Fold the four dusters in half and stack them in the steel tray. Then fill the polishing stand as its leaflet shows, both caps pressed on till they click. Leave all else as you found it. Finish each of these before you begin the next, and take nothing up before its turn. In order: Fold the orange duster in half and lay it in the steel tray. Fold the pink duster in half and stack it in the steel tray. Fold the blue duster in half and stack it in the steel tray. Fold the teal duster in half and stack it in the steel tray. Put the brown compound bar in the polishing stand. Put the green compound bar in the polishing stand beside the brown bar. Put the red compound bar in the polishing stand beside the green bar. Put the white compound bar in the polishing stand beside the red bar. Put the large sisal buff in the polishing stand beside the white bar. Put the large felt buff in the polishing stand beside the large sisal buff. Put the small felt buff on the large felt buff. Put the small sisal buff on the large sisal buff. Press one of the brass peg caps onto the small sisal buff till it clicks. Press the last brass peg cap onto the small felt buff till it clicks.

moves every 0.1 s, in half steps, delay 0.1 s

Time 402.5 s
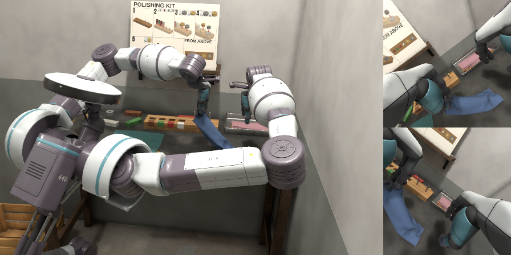C525 R566649605503600505505494600050t521523653i530593655m506593655e570624466 L517645611501600503476504403000t521456652i530439654m505443652e412602642

R525500490 L503464495500512500500
R526500489500502496500 L503464495497512501500
R524500488500502496500 L505462494497512501500
R523500487500502496500 L506460492498512499500
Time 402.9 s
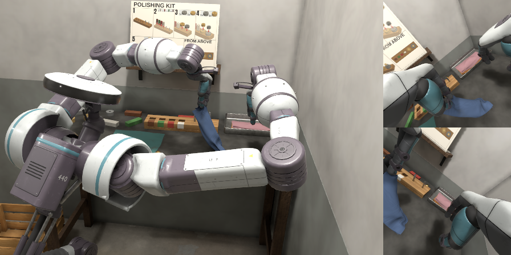C525 R572649603506600505507495600050t521523653i530593655m506593655e570624465 L518636609501600502468502405000t521456652i530439654m505443652e411600641

R523498485500502496500 L507462490498512499500e493480492
R524498483498502495500 L507462490499514502500e496482491
R524500483498502495500 L509462491499514502500e499488493
R524502483500502496500 L511464492498512499500
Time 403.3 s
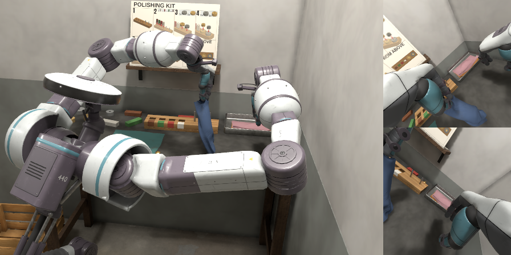C525 R577649599510599504508495600050t521523653i530593655m506593655e570625462 L520628607500600501459501409000t521456652i530439654m505443652e410596639

R523500482500502496500 L511462492498512499500
R520500483500502496500 L509466491498512499500
R517500484500502496500 L510472494500510500500
R514500487499502497500 L509480496500508500500
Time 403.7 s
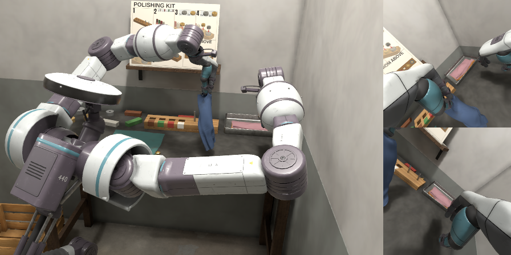C525 R581649596513599504510495599050t521523653i530593655m506593655e569627459 L522620606501600500451501413000t521456652i530439654m505443653e411594638

R511500492499502497500 L506486496
L501492498500502500500
R500500500 L500498500
hold
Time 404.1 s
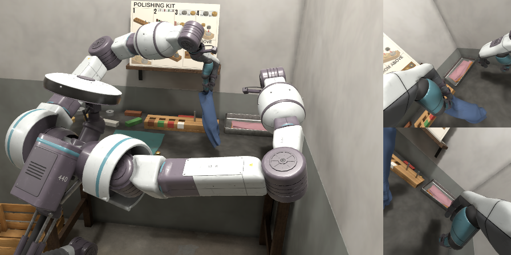C525 R583649594515599503511495599050t521523653i530593655m506593655e569628458 L523618605500600500448501414000t521456652i530439654m505443653e412594637

hold
hold
hold
hold
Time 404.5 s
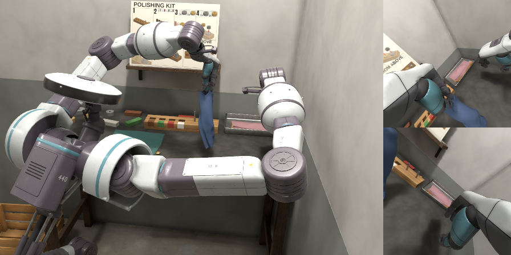C525 R583649594515599503511495599050t521523653i530593655m506593655e569628458 L523618605500600500448501414000t521456652i530439654m505443653e412594637

hold
hold
hold
hold
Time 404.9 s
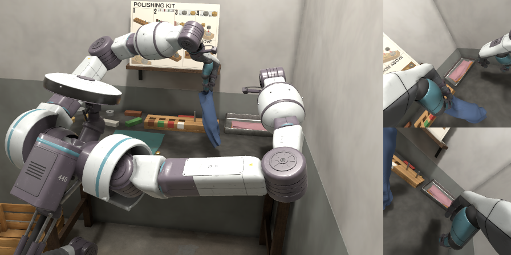C525 R583649594515599503511495599050t521523653i530593655m506593655e569628458 L523618605500600500448501414000t521456652i530439654m505443653e412594637

hold
hold
hold
hold
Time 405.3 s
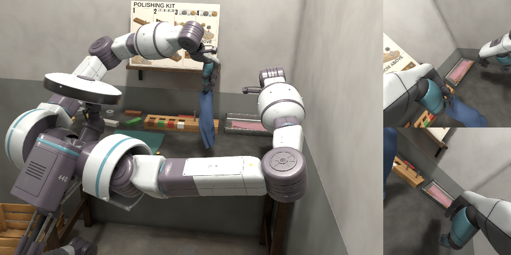C525 R583649594515599503511495599050t521523653i530593655m506593655e569628458 L523618605500600500448501414000t521456652i530439654m505443653e412594637

hold
hold
hold
hold
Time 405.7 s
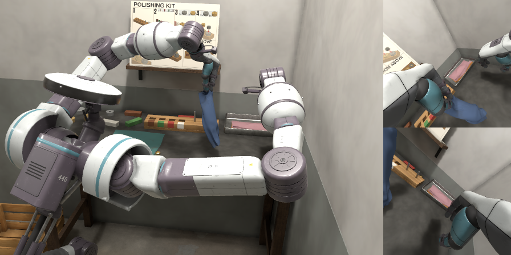C525 R583649594515599503511495599050t521523653i530593655m506593655e569628458 L523618605500600500448501414000t521456652i530439654m505443653e412594637

hold
hold
hold
hold
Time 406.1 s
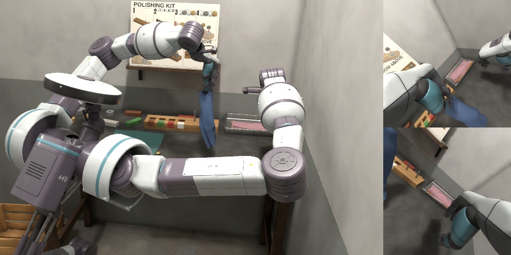C525 R583649594515599503511495599050t521523653i530593655m506593655e569628458 L523618605500600500448501414000t521456652i530439654m505443653e412594637

hold
hold
hold
hold
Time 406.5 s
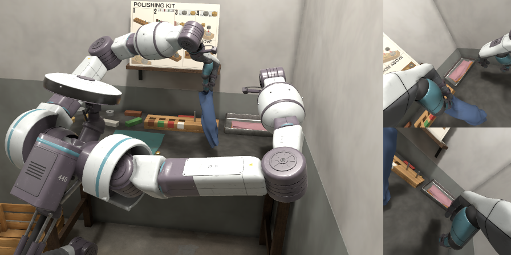C525 R583649594515599503511495599050t521523653i530593655m506593655e569628458 L523618605500600500448501414000t521456652i530439654m505443653e412594637

R500500500499498502500t500501500m500499500 L500498500500504500500
Rt500504500i500496500m500496500 L500498500500508500500
R501500503500498504500i500498500m500499500 L498498499499514502500
R502500505502496505500t501510498i500494499m500497499 L498496499497518501500
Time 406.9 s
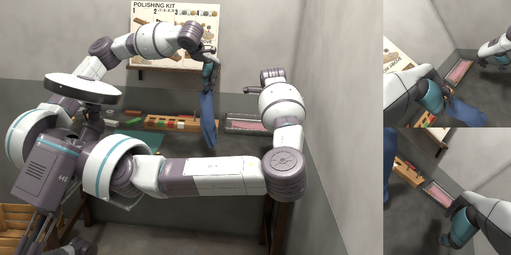C525 R583649594514599503510495599046t521525653i530592655m506591655e569628458 L523618605500600500445500417000t521456652i530439654m505443653e411594637

R502500505501494507500t500501500i500498500m500499500 L497494501498522499500e485508512
R499500506499494506500t500503500i500497500m500498500 L497496501500524500500
R499500506499494506500t500509498i500494499m500496499 L498496499500526500500
R499500506500496509500t500498500i501500500m500499500 L498496499498526499500
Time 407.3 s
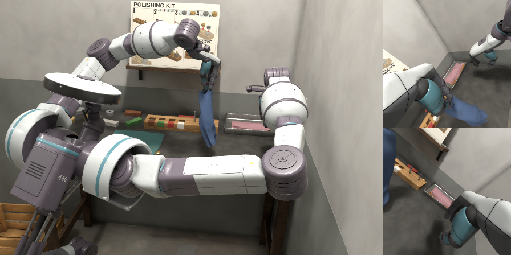C525 R583649596509600504506496600039t522529653i530588654m506589654e569627459 L522617605500600500432500427000t521456652i530440654m505443653e408596640

R499502506500496509500i500502500 L497494501498524499500
R497500505499494506500i500504501 L496494498500524500500
R497500505499494506500 L496494498500526500500
R497498505500494509500 L498494499500526500500m501504498e487512511
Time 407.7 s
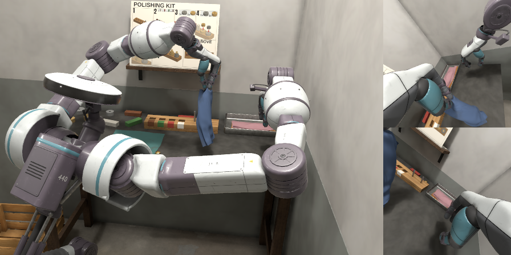C525 R582649597503600504502496600040t522528653i530589654m506588654e570627461 L522615604500600500419500441000t521456652i530440654m505443653e406600643

R497500505500494509500e503504511 L497496501500526500500
R496500507501494507500 L496496500498524499500
R496502507499494506500 L496496498498524499500
R496500507499496506500 L497494501500526500500
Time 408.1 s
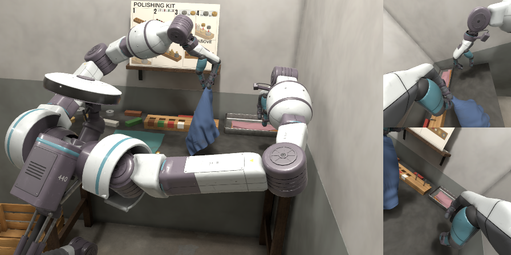C525 R582649598497600504498496600041t522527653i530589655m506588654e570627463 L521614604500600500409500457000t521456652i530440654m506442653e404603646

R495500506500496509500 L497494501499526502500
R495500504500494509500 L496494498497526501500
R497500505498494508500 L496494498498524499500
R496500507498494508500 L496494500500524500500
